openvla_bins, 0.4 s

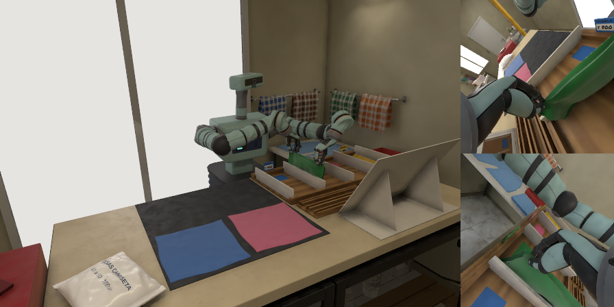R 308 -9 1519, 6 95 31, 90 -18 40, 1, tips 13 35 103, 18 48 104, 3 48 104. L 393 42 1344, 5 95 31, 90 -18 40, 0, tips 13 -38 102, 19 -48 105, 3 -48 103. Base. Camera 589, -5 -95 -31

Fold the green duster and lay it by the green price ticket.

143 132 137 128 128 128 0 128 128 128 128 128 128 128 128 128 143 132 137 128 128 128 0 128 128 128 128 128 128 128 128 128 128 128 128
